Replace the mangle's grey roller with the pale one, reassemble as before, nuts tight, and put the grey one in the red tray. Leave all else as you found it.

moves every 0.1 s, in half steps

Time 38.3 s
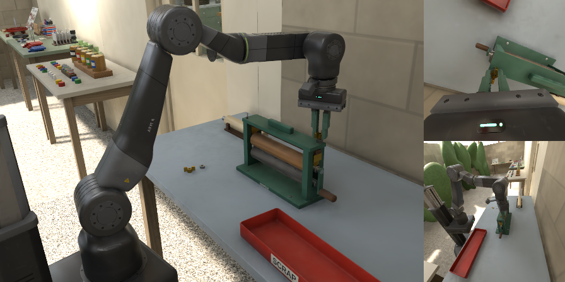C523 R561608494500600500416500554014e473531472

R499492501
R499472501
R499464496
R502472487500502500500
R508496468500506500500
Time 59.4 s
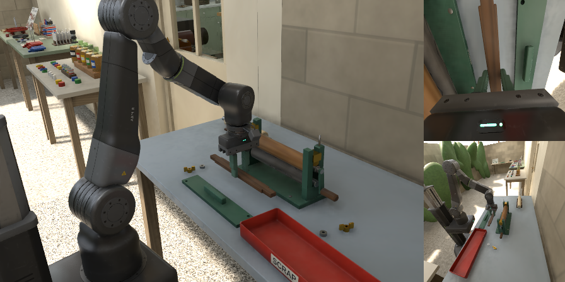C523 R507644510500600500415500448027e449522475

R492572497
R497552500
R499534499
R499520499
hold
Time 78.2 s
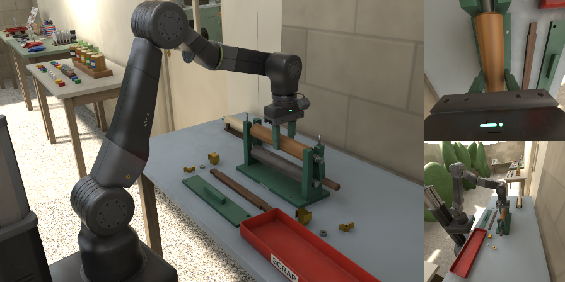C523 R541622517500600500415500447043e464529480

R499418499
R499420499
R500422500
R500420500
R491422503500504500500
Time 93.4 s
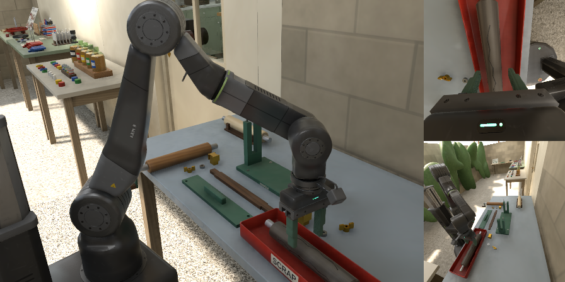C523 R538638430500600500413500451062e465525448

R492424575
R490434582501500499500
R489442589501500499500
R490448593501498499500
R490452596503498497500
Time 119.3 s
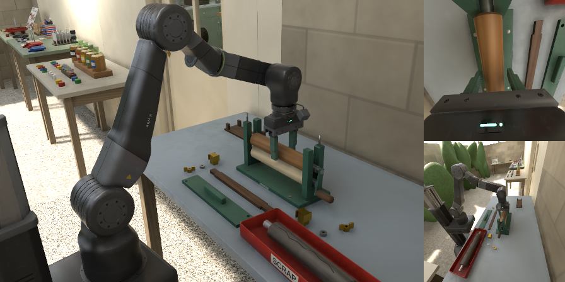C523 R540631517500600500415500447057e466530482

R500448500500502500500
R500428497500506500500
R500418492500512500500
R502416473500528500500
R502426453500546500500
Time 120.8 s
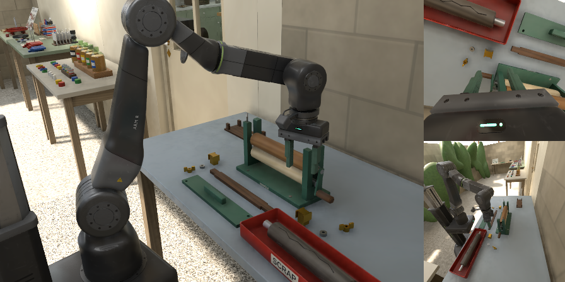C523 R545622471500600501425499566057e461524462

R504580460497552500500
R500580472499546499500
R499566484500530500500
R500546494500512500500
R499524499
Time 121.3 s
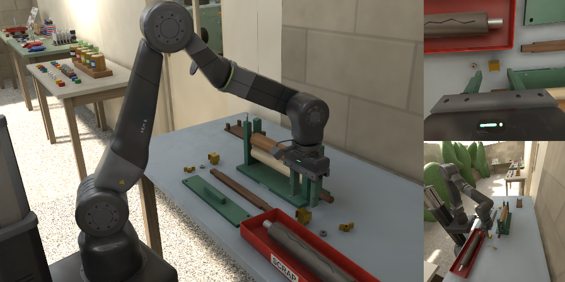C523 R545639465500600500447500585057e469527462

hold
R500502500500500500500
R500500500
hold
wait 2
R500520500500500500487
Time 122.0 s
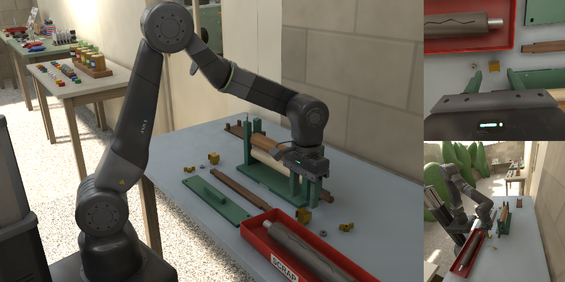C523 R545639465500600500447500585057e470527462

R500538500
R500544500
R500540500
R499532501
R499522501
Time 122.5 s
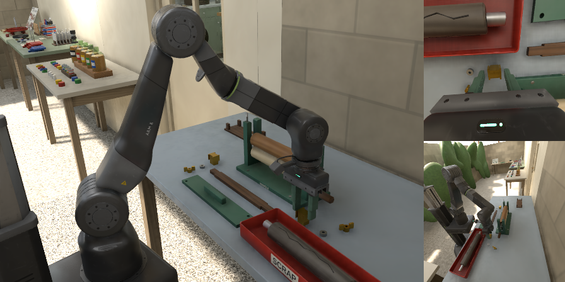C523 R545649465499600500447499585044e475531464

R500512500
R500506500
hold
hold
hold
R499500499499500499460
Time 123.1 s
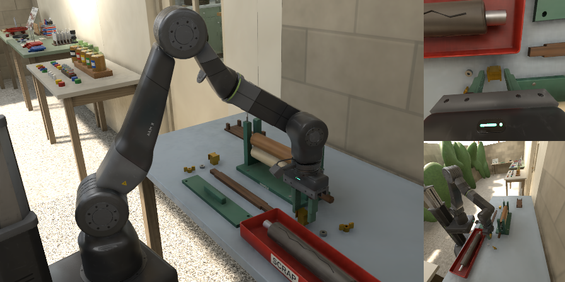C523 R545650465500600500447500585044e476531464

R499500499499500499460
R499502501500502500460
hold
hold
R499500499500498500490
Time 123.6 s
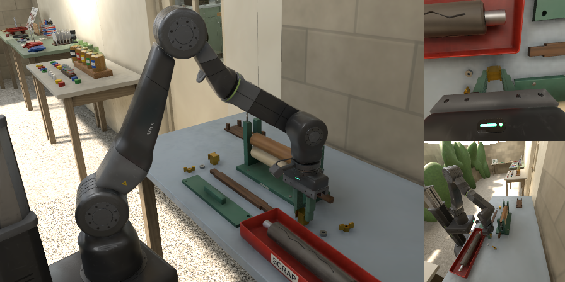C523 R545650465500600500448500585029e476531464

R500488500500498500490
R500462500500500500490
R500434503
R499414504
R503404509
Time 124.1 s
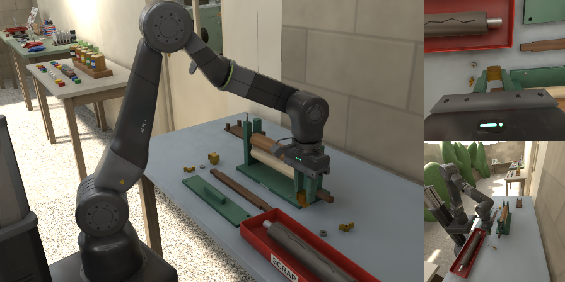C523 R545635466500600500448500585029e469527462

R505402514
R507404521
R511406528
R516414540
R520422550
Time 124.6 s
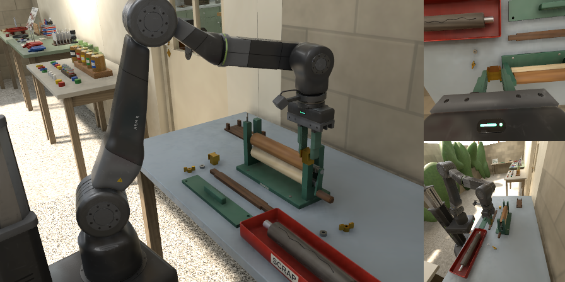C523 R549609474500600500448500585029e461524462

R524438563
R530460574
R528486570
R522510551
R511524528501500499500
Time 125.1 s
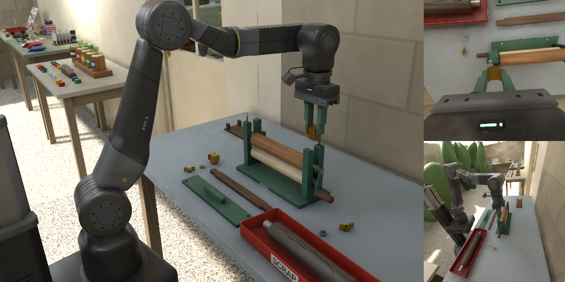C523 R556603491500600500447500585029e467527469

R503530511
R499526501
hold
hold
R499500499
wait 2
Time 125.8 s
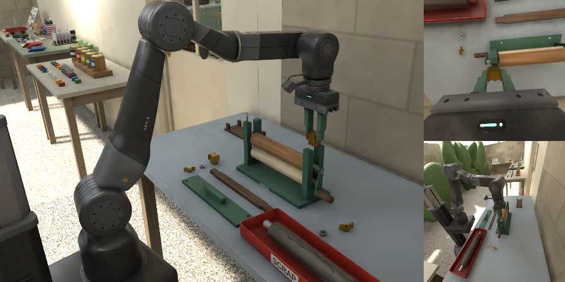C523 R556607491500600500448500585029e468528470

R500510500
R500520500
R497524500
R497522500
R500524500
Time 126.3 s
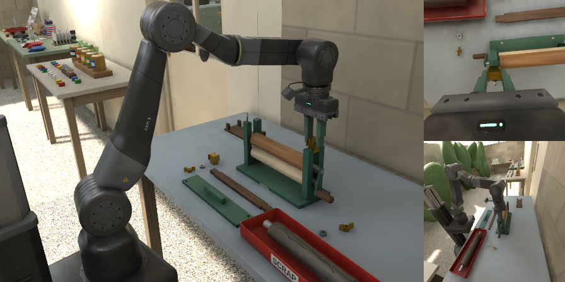C523 R556613491500600500448500585029e469529470

R500526500
R499532499
R497536500
R499532499
R500522500
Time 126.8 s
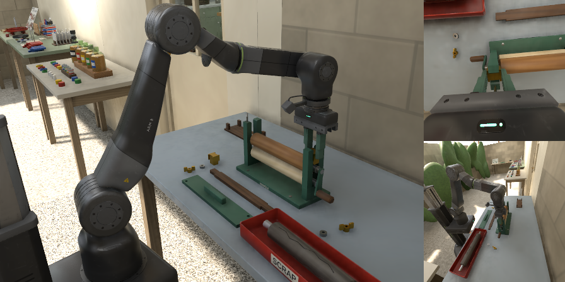C523 R557621491500600500448500585029e472530471

R499512499
R497504500
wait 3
R500502500500500500515
hold
hold
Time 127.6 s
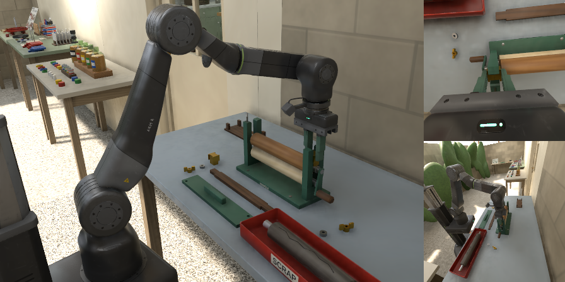C523 R557622491500600500448500585029e472530472

hold
hold
R497500500
R497496500
R499474499
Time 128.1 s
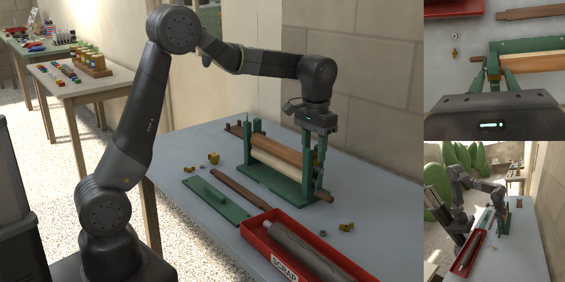C523 R556621491500600500448500585044e472530472

R499452499
R496444501
R491450508
R474466525
R453480543
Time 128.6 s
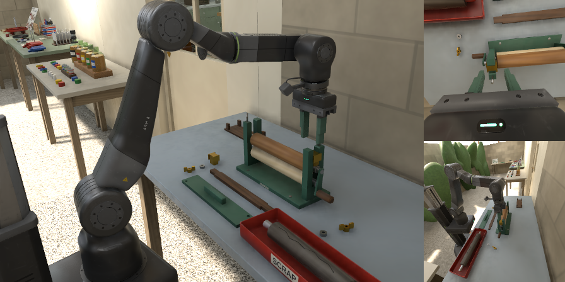C523 R554609494500600500448500585044e467528471

R437494558
R430504568
R424512571
R424514571
R424518571
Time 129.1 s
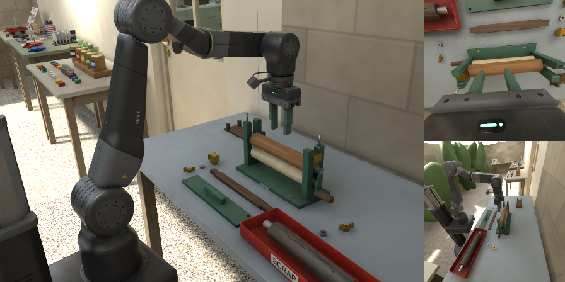C523 R535610512500600500448500585044e455524474

R425522569
R427526571
R427528571
R427530568
R428532567
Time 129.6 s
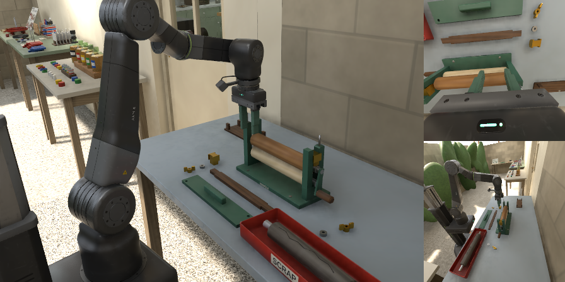C523 R515616532501600500448501585044e448523479

R428534567
R430538568
R432544565
R434550561
R440554556
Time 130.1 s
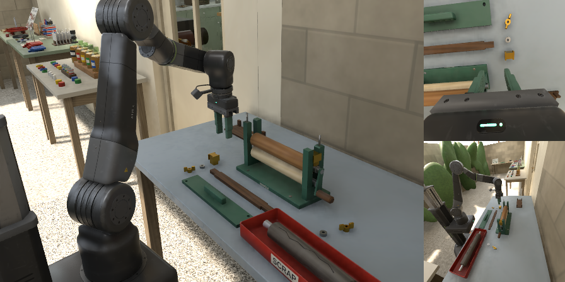C523 R496627550500600500448501585044e444525488

R451560547
R468554531
R483542514
R494522503
hold
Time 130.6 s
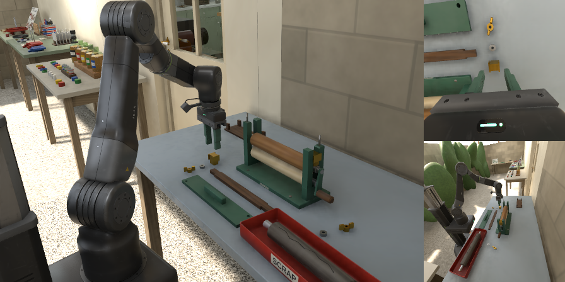C523 R488639558500600500448500585044e443529496

hold
hold
hold
R500520500
R500538500
R499544499
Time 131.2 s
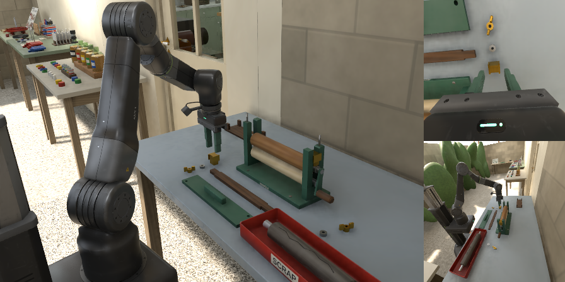C523 R489643558500600500448500585044e444530498

R500540497
R501532499
R500524500
R499512499
hold
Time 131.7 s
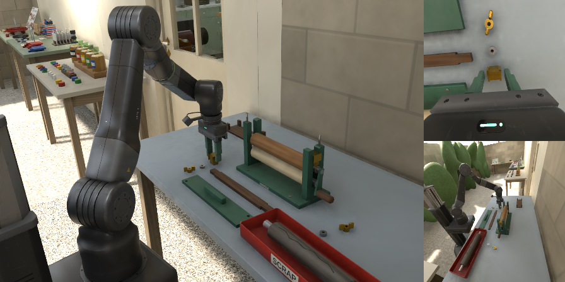C523 R489650557500600500448500585044e446532501

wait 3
R500502500500500500460
R500502500500500500460
R500502500500500500460
hold
R499502499500500500470
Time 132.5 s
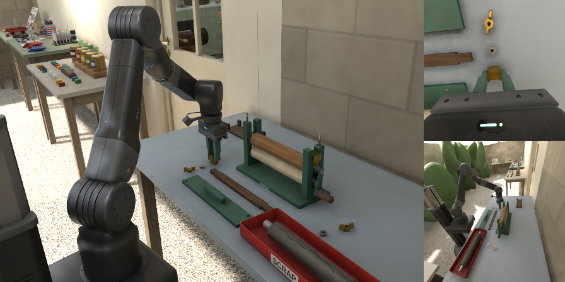C523 R489650557500600500448500585029e446532501

hold
R500486497
R501462499
R506434497
R514416495
R526406492
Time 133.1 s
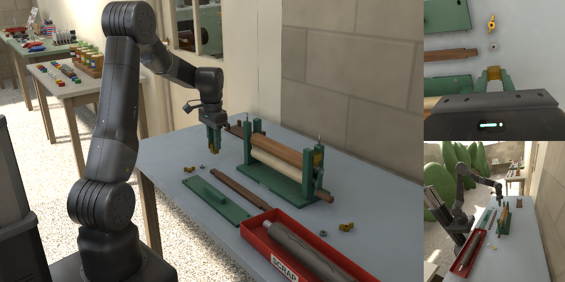C523 R490637557500600500448500585029e444528495

R537408489
R544412488
R548414487
R551416487
R554418484
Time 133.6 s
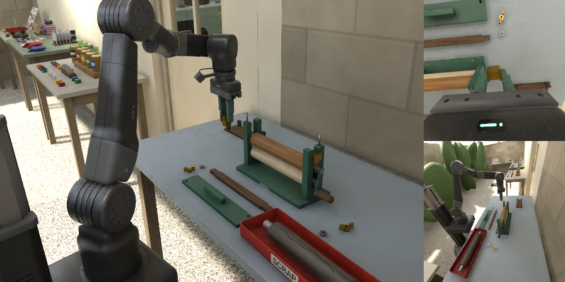C523 R502613554500600500448500585029e445525487

R558422483
R561426483
R560440484
R553460485
R537486489
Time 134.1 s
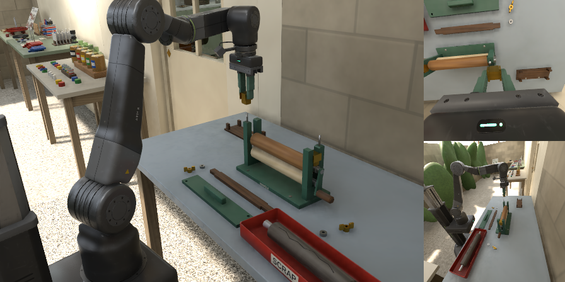C523 R518595549500600500448500585029e451526487

R520516495
R509538497
R501548499
R499548499
R499542499
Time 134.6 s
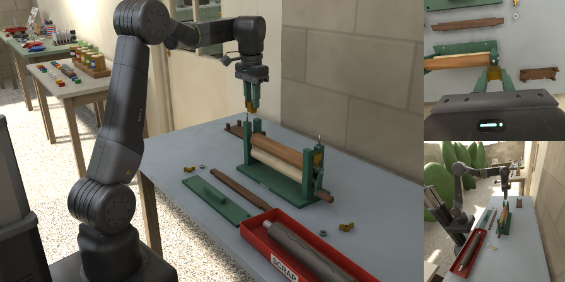C523 R521604549500600500448500585029e453528488

R499528499
hold
hold
hold
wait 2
R500510500
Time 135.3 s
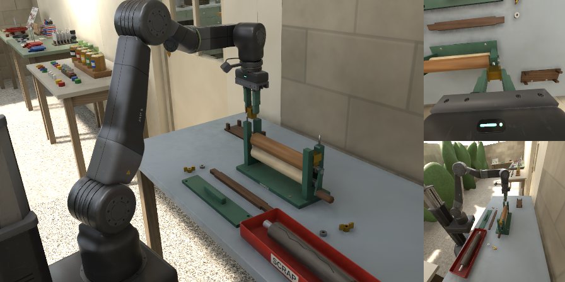C523 R521607549500600500448500585029e453528489

R500520500
R500526500
R500524500
R499524499
R499524499
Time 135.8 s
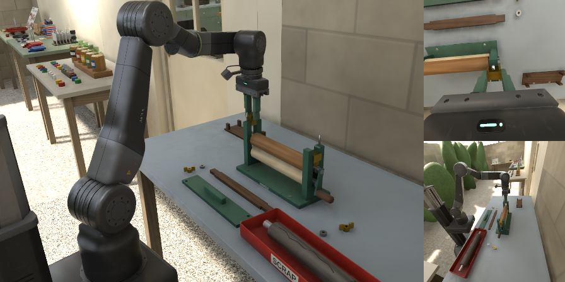C523 R521613549500600500448500585029e455529490

R500530500
R499536499
R500534497
R499524499
R499512499
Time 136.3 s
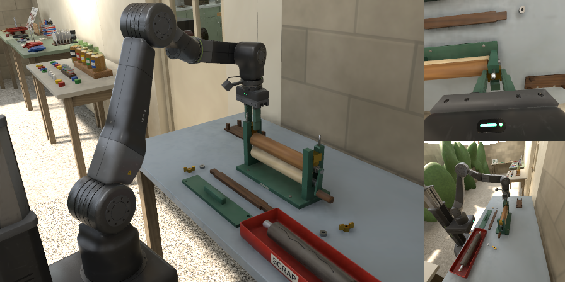C523 R521622549500600500448500585029e456530492

hold
hold
R500502500500500500515
hold
hold
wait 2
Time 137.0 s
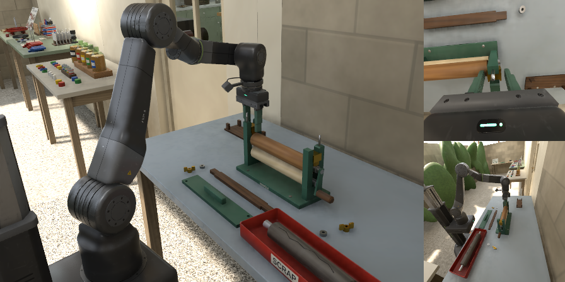C523 R521622549500600500448500585044e456530492

hold
R499484499
R499456499
R497434494500496500500
R496426490500488500500
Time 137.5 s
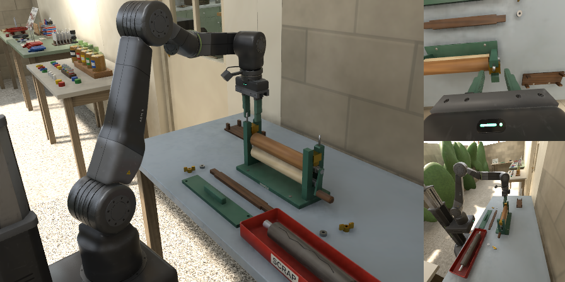C523 R521611548500600500445500584044e454529490

R492434474500472500500
R485454456500452500500
R478478443500440500500
R476500437500438500500
R476514435500438500500
